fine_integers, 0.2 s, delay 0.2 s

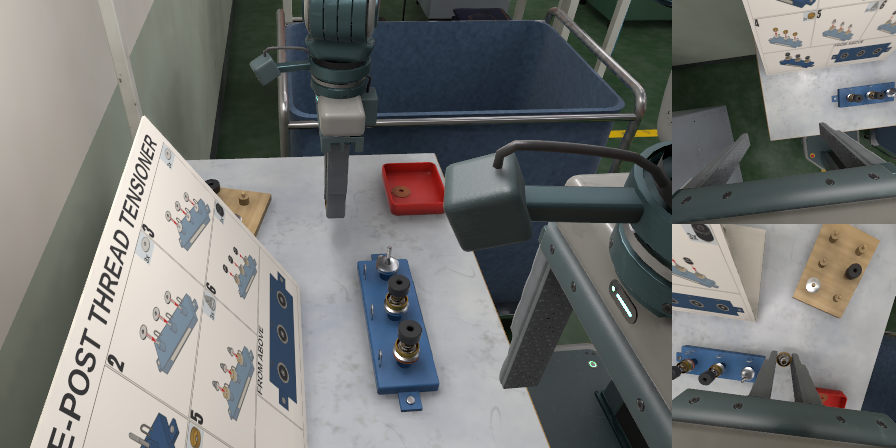R 585 -49 88, 1 1 -100, -2 -100 -1, 25. L 505 403 246, 0 0 -100, 0 -100 0, 128. Base. Camera 656 531 555, -9 -75 -66, -99 10 2
58495,-4853,8782,-31331,308,-90,2526,50477,40322,24552,31402,8,-30,12800,0,0,0

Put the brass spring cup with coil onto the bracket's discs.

53122,1467,10689,-31352,283,-28,0,50500,40358,24524,31405,9,-14,12800,13,13,2
